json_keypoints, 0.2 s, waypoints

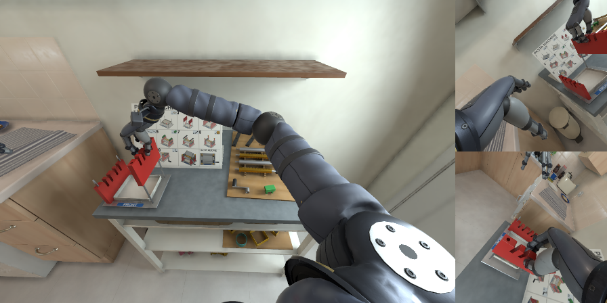R 613 -29 208, 0 0 -100, 59 81 1, 11, tips 15 33 124, 24 59 125, 7 59 125, -10 43 56, -22 42 51. L 694 321 254, 24 -29 -93, -59 72 -38, 96, tips 15 12 123, 21 -106 124, 4 -106 125, -13 -107 122, -28 -104 102. Base. Head -33 39. Camera 122 -47 534, 65 -43 -63, -55 -84 0
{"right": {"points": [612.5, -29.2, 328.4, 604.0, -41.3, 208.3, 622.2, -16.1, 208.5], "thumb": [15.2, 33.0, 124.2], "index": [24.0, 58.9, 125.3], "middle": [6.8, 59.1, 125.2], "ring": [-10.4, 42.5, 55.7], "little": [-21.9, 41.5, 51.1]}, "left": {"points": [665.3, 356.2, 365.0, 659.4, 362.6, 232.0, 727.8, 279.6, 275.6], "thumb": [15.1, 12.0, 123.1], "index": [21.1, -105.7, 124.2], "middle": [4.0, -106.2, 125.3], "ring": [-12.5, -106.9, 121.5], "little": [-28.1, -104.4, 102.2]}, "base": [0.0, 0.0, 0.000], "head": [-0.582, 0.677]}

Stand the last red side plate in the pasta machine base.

{"right": {"points": [613.7, -29.9, 322.7, 607.2, -37.8, 202.8, 618.8, -21.5, 202.7], "thumb": [17.0, 49.3, 118.8], "index": [21.8, 50.6, 122.4], "middle": [5.9, 51.9, 121.5], "ring": [-9.7, 42.1, 55.7], "little": [-20.9, 40.2, 52.5]}, "left": {"points": [664.7, 355.4, 365.1, 658.8, 362.1, 232.1, 727.5, 279.3, 275.4]}, "base": [0.0, 0.0, 0.001], "head": [-0.566, 0.680]}
